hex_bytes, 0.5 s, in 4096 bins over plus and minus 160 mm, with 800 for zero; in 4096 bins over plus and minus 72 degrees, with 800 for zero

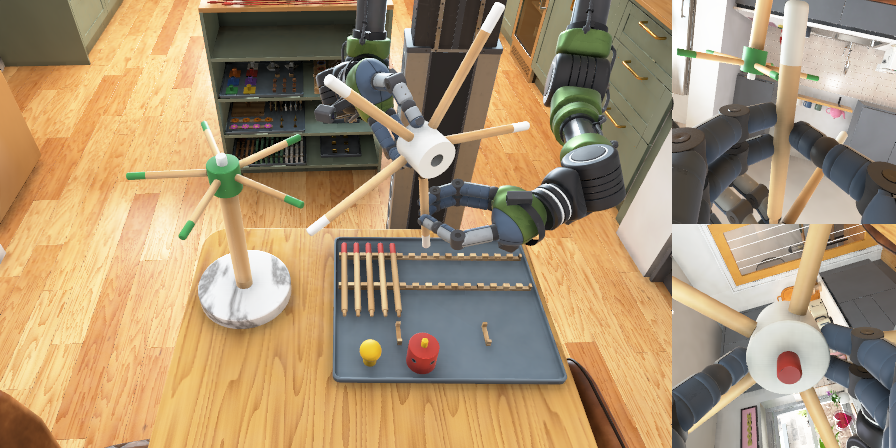R 99 367 539, 43 5 -90, 13 98 12, 42, tips 0 -28 144, 12 31 147, -12 31 146. L 133 495 535, -98 14 17, -15 13 -98, 5, tips 0 11 144, 12 -11 146, -12 -11 146. Base. Camera 1762, 0 69 72, 100 0 0

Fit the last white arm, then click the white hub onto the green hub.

800800800800800800C868008008008008008008008008007667F8812800800800FFF80080080080080D7F4800800800800800800
